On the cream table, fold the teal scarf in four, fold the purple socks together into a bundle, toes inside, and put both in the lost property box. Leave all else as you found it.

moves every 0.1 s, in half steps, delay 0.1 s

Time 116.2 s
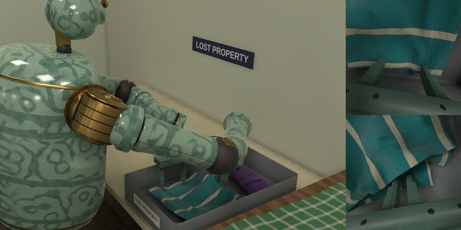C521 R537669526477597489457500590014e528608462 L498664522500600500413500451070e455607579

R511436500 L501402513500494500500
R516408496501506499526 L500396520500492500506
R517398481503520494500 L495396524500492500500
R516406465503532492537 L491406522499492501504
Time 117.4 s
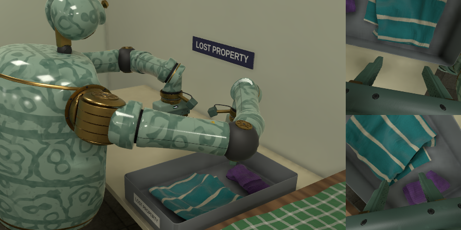C521 R542640518483598498485500599061e536591448 L496629529500600500417500444080e456579589

R430554523500512500460 L431476538
R420568524500512500486 L434478536
R428574517500510500500 L457488522
R442572512500510500500
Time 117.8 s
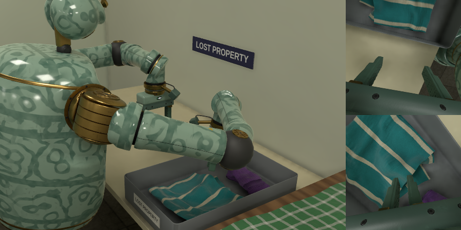C521 R527652523483598498492500600016e534597450 L483624537501600500417501444080e448575599

R469564505
R494556500 L500498500
R517542497
R530526499
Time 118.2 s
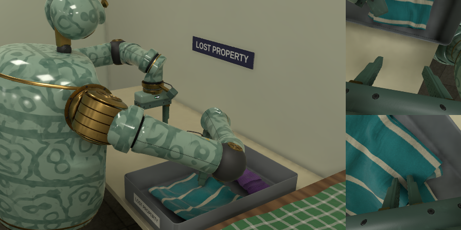C521 R522666523482598499496500600016e531606452 L482624537500600500417500444080e447574600

R535514499
R535504499
R535500499
R533498499
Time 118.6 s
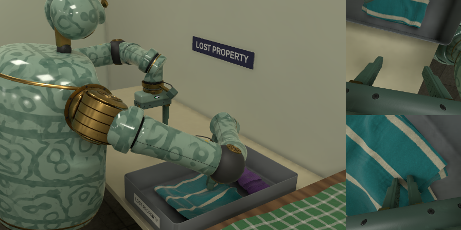C521 R529669523482598499496500600016e530608452 L482624537500600500417500444080e447574600

R520498500
hold
R500500500
hold
R500496500
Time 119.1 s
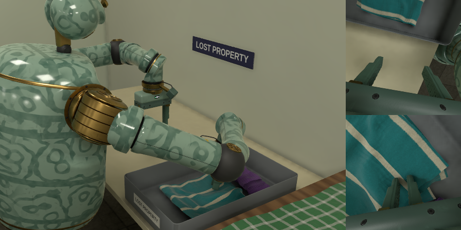C521 R533668523482598499496500600016e531607453 L482624537500600500417500444080e447574600

R506472500500504500500
R514444497500508500509
R519420485500518497500
R523406469500530494524
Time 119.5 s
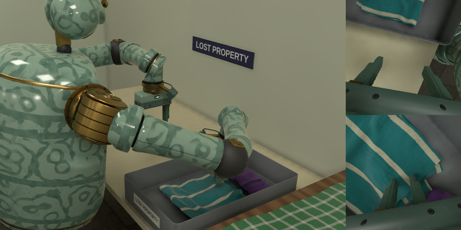C521 R535660523483598500501500600025e532604452 L482624537500600500417500444080e447574600

R529402450499544493500
R534404434497556491518
R528408420496562490500
R516414410493562490515
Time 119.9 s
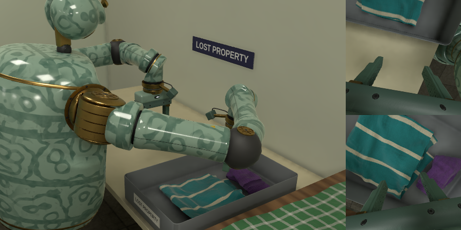C521 R542640511490599504535500594067e536591440 L482624537500600500417500444080e447574600

R502424401493562490500
R491434398493560493508
R483450408493550496500
R484466426494538497500
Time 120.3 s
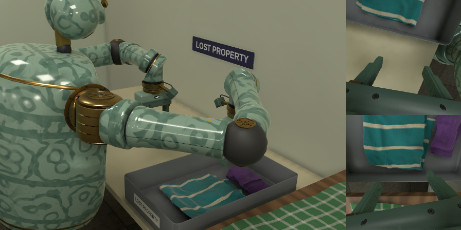C521 R542624490499600503572499569090e534578420 L482624537500600500417500444080e447574600

R489482457496520499500
hold
R499500499499502501500 L500500500
hold
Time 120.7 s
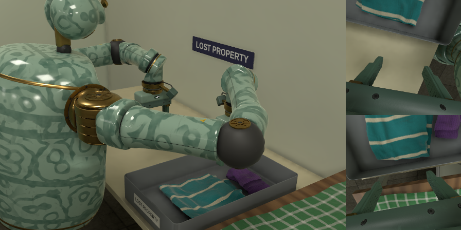C521 R540621483500600501580499559090e530574411 L482624537500600500417500444080e447574600

hold
hold
hold
hold
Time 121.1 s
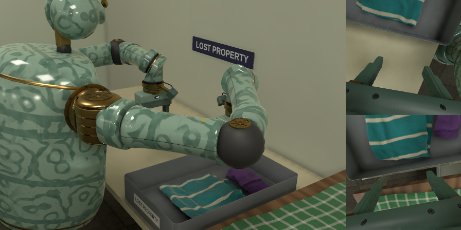C521 R540621483500600500581500559090e530574411 L482624537500600500417500444080e447574600

hold
hold
hold
hold
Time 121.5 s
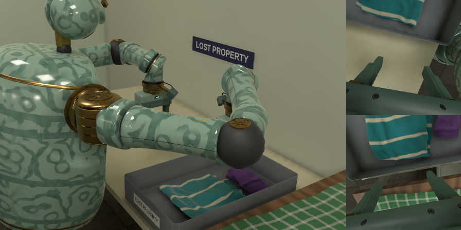C521 R540621483500600500581500559090e530574411 L482624537500600500417500444080e447574600

done
